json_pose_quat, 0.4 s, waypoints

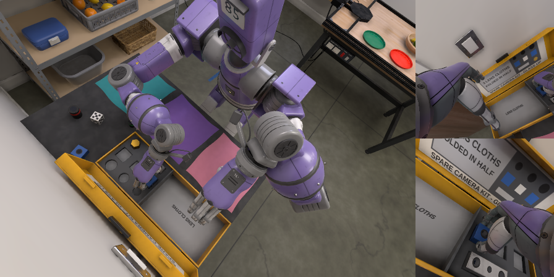R 528 31 872, 0 0 -100, 100 1 0, 37, tips 15 21 124, 24 73 125, 6 73 125, -10 43 56. L 493 212 1151, 0 0 -100, -100 0 0, 96, tips 15 12 123, 21 -106 124, 4 -106 125, -13 -107 122. Base. Camera 641 188 1663, -44 -13 -89, -64 73 21
{"right": {"position": [0.528, 0.031, 0.872], "rotation": [0.001, -0.703, -0.711, 0.000], "gripper": 0.037, "thumb": [0.015, 0.021, 0.124], "index": [0.024, 0.073, 0.125], "middle": [0.006, 0.073, 0.125], "ring": [-0.010, 0.043, 0.056]}, "left": {"position": [0.493, 0.212, 1.151], "rotation": [0.001, -0.707, 0.707, -0.001], "gripper": 0.096, "thumb": [0.015, 0.012, 0.123], "index": [0.021, -0.106, 0.124], "middle": [0.004, -0.106, 0.125], "ring": [-0.013, -0.107, 0.122]}, "base": [0.000, 0.000, 0.000]}

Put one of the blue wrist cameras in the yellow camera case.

{"right": {"position": [0.528, 0.031, 0.866], "gripper": 0.022, "thumb": [0.016, 0.038, 0.120], "index": [0.023, 0.064, 0.123], "middle": [0.006, 0.064, 0.122]}}
